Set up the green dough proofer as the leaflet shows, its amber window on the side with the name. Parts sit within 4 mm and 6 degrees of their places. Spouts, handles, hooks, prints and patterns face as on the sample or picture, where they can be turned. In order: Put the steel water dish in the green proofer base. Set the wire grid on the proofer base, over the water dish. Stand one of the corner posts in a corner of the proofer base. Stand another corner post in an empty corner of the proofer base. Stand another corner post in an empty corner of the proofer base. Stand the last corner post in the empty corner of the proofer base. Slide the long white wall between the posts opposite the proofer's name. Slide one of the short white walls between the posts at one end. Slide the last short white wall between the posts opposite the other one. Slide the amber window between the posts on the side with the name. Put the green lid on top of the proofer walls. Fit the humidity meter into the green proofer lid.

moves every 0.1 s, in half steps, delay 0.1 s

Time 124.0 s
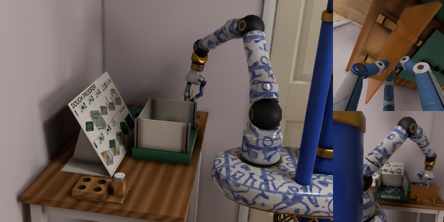C521 R537660705487599503403486518011t500494645i514510647m486510648e584564640

Rt500517491i493490496m508490496
Rt500518489i492486495m509486494
Rt500517488i492483493m508483493
hold
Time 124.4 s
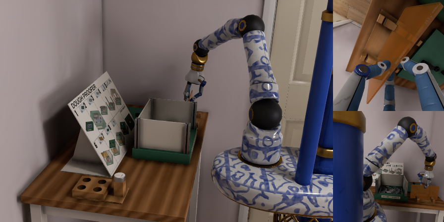C521 R537660705487599503403486518008t500496645i513511648m487511648e584564640

R500496500
R500480500
R500460500
R506442499
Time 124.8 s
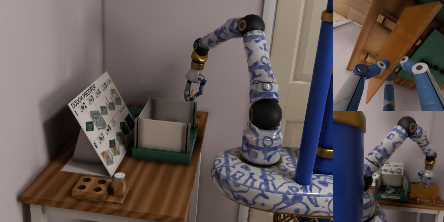C521 R537658705487599503403486518008t500495646i513509648m487509648e584564639

R512428500
R522412498
R528400499
R532394496500500502500
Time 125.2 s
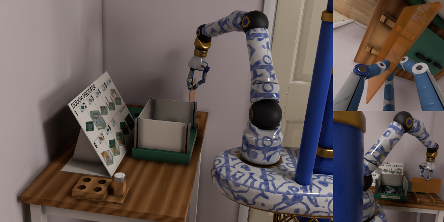C521 R541641704486599503403486518008t500495646i513509648m487509648e586559634

R531394492
R527404470
R515418444
R499448414
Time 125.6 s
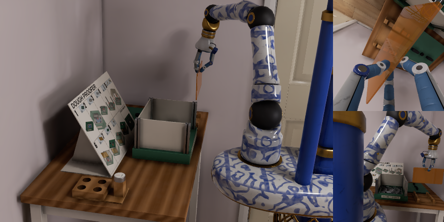C521 R546620700485599503403485518008t500495646i513509648m487509648e588554625

R486478397
R480496390498500500500
R478500388
R478500388
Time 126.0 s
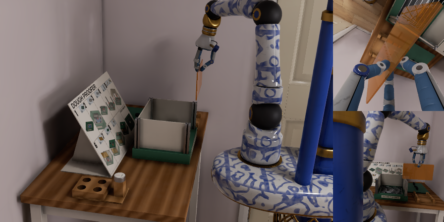C521 R544616679485599504403484519008t500495646i513509648m487509648e589547606

R476500389
R476500389
R476500389498500500500e497502403
R479500394498500502500
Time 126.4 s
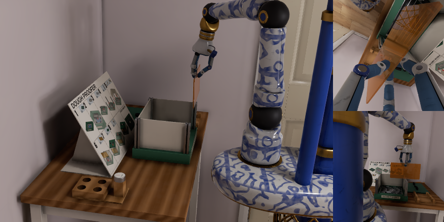C521 R538615655485599504403484519008t500495646i513509648m487509648e589545586

R481500402
R485500423
R490500447
R493500473
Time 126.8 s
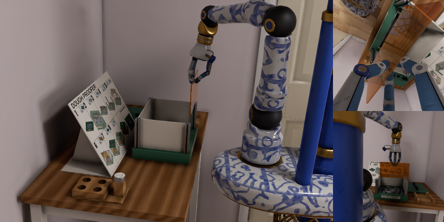C521 R535615637484599504403483519008t500495646i513509648m487509648e589547568

R498500490
hold
hold
R498514500500500502500
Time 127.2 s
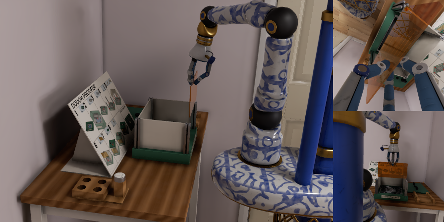C521 R534616635484599503403483519008t500495646i513509648m487509648e590547566

R498526500501500504500
R498520498
hold
R500500500
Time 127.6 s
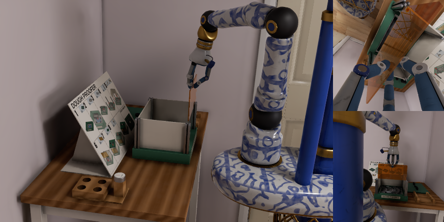C521 R534619635482598503403482519008t500495646i513509648m487509648e590547566

hold
R500500500
R500508500
R500516500
R500522500
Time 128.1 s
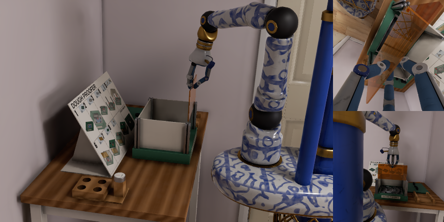C521 R534620635482598504403482519008t500495646i513509648m487509648e590547566

R500526500
R500538500e493498505
R500548502e493498507
R502554500
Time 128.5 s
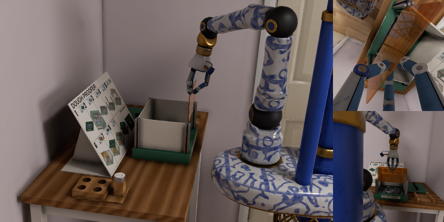C521 R534626635482598503403482519008t500495646i513509648m487509648e590547567

R502556500500498502500
R500548500
R500536502
R500518500
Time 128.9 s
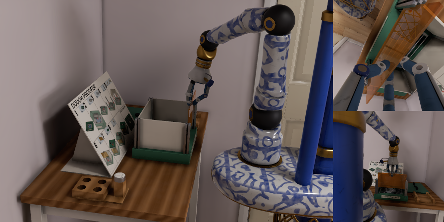C521 R534638635481598503403481518008t500495646i513509648m487509648e589546571

hold
R500498500
hold
R500502502
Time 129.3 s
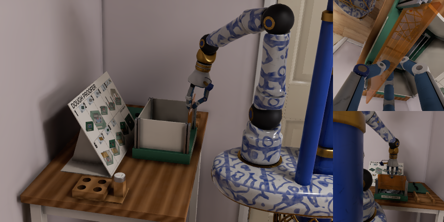C521 R534641635481598503403481518008t500495646i513509648m487509648e589546573

R500516500
R500530500
R500536500
R500534500
